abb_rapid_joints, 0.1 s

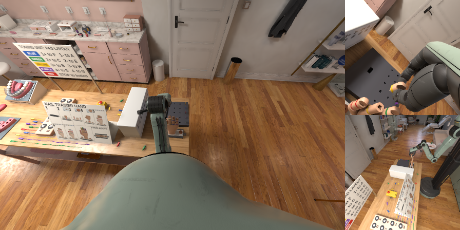R joints -4 12 133 -14 -104 -3, 567 -9 1117, 6 -18 -98, 99 -8 8, 2, tips 21 43 148, 23 73 150, 8 54 75, -14 51 67. Torso joints 752. Base. Head -6 55. Camera 102 -7 1722, 57 -6 -82, -10 -99 0
MoveAbsJ [-3.6,12.2,133.2,-13.6,-104.2,-3.2], vmax, fine, tool0;
g_MoveTo 1.8;
Set_thumb [21.3,42.6,147.8];
Set_index [22.9,72.9,150.1];
Set_middle [8.3,54.1,75.3];
Set_ring [-13.6,51.3,66.9];
Set_torso [752.4];
Set_base [0.0,0.0,0.0];
Set_head [-5.9,55.0];

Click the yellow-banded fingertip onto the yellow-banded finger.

MoveAbsJ [-6.0,9.8,134.4,-19.5,-105.1,1.8], vmax, fine, tool0;
g_MoveTo 0.0;
Set_thumb [26.0,73.7,134.2];
Set_index [27.1,39.4,134.9];
Set_middle [8.3,53.7,76.0];
Set_ring [-13.6,51.3,66.8];
Set_base [0.2,0.0,0.0];
Set_head [-6.1,55.0];
